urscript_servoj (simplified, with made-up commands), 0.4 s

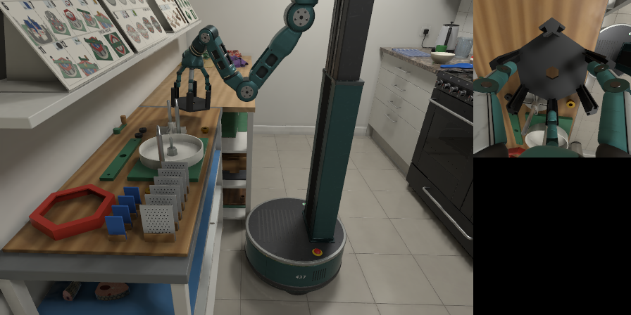R joints -1 28 124 -20 -108 -166, 513 -32 160, 10 -4 -99, -89 45 -11, 129, tips 0 -73 154, 63 36 155, -63 36 155. Torso joints 637. Base. Camera 280 1304 527, 2 -88 -47, -100 -3 0
servoj([-0.0248, 0.4964, 2.1565, -0.3570, -1.8872, -2.8949])
rq_move(33)
set_thumb([0.000, -0.073, 0.154])
set_index([0.063, 0.036, 0.155])
set_middle([-0.063, 0.036, 0.155])
set_torso([0.637])
set_base([0.000, 0.000, 0.0000])

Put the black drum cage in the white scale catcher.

servoj([-0.2105, 0.6340, 2.2062, -0.4883, -1.9552, -2.9301])
rq_move(0)
set_thumb([0.000, -0.093, 0.147])
set_index([0.086, 0.050, 0.144])
set_middle([-0.086, 0.050, 0.144])
